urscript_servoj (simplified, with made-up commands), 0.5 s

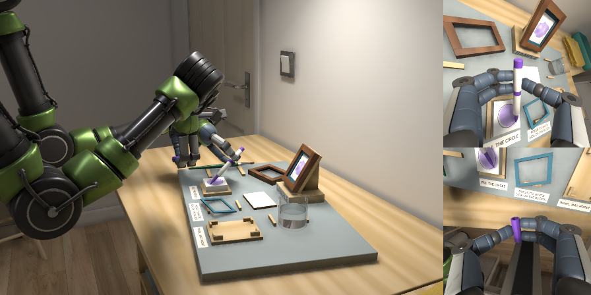R joints -26 17 108 53 -103 126, 453 85 993, -7 20 -98, 22 -95 -21, 7, tips 0 -13 129, 12 11 130, -12 12 130. L joints 19 4 98 81 -85 63, 608 193 943, 67 -44 -60, -13 -86 49, 6, tips 0 12 128, 12 -11 129, -12 -10 130. Torso joints 639. Base. Camera 384 -812 1310, 17 94 -30, 98 -18 -2
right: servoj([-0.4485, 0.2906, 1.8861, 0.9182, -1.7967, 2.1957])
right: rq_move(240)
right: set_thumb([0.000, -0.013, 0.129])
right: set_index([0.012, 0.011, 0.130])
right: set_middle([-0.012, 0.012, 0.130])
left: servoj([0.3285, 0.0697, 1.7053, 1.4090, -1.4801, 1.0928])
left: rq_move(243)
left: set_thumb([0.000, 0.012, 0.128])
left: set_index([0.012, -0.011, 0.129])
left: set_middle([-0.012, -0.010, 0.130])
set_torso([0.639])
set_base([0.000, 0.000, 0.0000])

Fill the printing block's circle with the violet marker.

right: rq_move(255)
right: set_thumb([0.000, -0.006, 0.126])
right: set_index([0.012, 0.006, 0.128])
right: set_middle([-0.012, 0.007, 0.128])
left: servoj([0.3421, 0.1116, 1.7294, 1.4079, -1.5049, 1.1542])
left: rq_move(255)
left: set_thumb([0.000, 0.002, 0.123])
left: set_index([0.012, 0.000, 0.123])
left: set_middle([-0.012, -0.003, 0.127])
set_base([0.000, 0.000, 0.0003])
